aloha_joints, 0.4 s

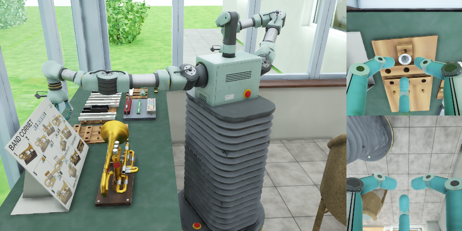R joints 143 47 -125 130 -85 90 -86, 345 -220 218, 0 0 -100, 60 -80 0, 27, tips 0 -22 132, 18 11 133, -19 11 133. L joints 127 88 -119 47 -135 120 -74, 273 784 109, 0 0 -100, 99 13 0, 39, tips 0 28 147, 24 -14 146, -24 -14 146. Torso joints 259. Base. Camera -1136 860 735, 81 -40 -43, -44 -90 0
[2.210, 1.530, -2.073, 0.828, -2.354, 2.087, -1.289, 0.27, 0.000, 0.028, 0.147, 0.024, -0.014, 0.146, -0.024, -0.014, 0.146, 2.495, 0.816, -2.177, 2.263, -1.484, 1.571, -1.499, 0.19, 0.000, -0.022, 0.132, 0.018, 0.011, 0.133, -0.019, 0.011, 0.133, 0.259, 0.000, 0.000, 0.000]

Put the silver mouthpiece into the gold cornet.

[2.119, 1.537, -2.094, 0.834, -2.213, 1.958, -1.212, 0.28, 0.000, 0.028, 0.147, 0.024, -0.014, 0.146, -0.024, -0.014, 0.146, 2.495, 0.817, -2.177, 2.263, -1.484, 1.571, -1.499, 0.19, 0.000, -0.022, 0.132, 0.018, 0.011, 0.132, -0.019, 0.011, 0.133, 0.259, 0.000, 0.000, 0.000]
